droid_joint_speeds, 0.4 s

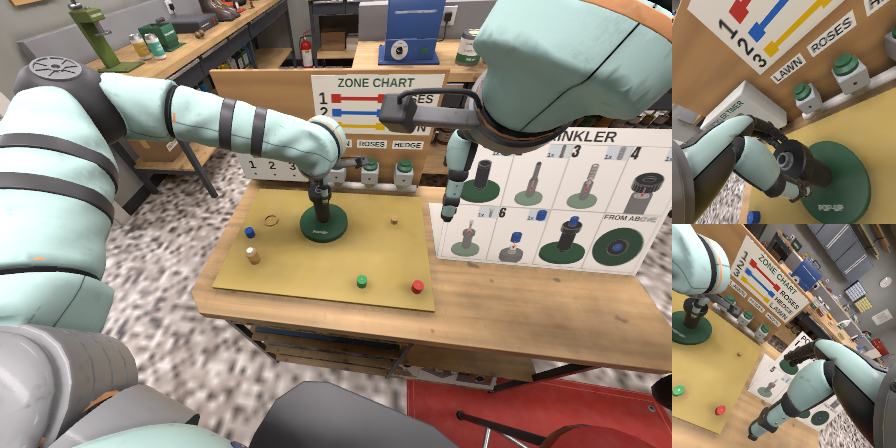R joints 131 51 -81 120 -123 103 -114, 405 -15 321, 0 0 -100, 100 0 0, 81, tips 13 -10 103, 18 89 104, 3 90 105. L joints 104 64 -99 112 93 -96 143, 535 229 133, -1 -2 -100, -78 -63 2, 57, tips 13 -4 104, 18 -74 105, 3 -74 105. Torso joints 225. Camera 148 29 524, 59 25 -77, 34 -94 -5

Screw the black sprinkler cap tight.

[0.00, 0.00, 0.00, 0.00, 0.00, 0.00, 0.00, 0.00, 0.000, 0.000, 0.000, 0.000, 0.000, 0.000, 0.000, 0.000, 0.000, 0.18, -0.28, -0.20, -0.31, 0.63, -0.39, 0.84, 0.29, 0.000, 0.000, 0.000, 0.000, 0.000, 0.000, 0.000, 0.000, 0.000, 0.000]
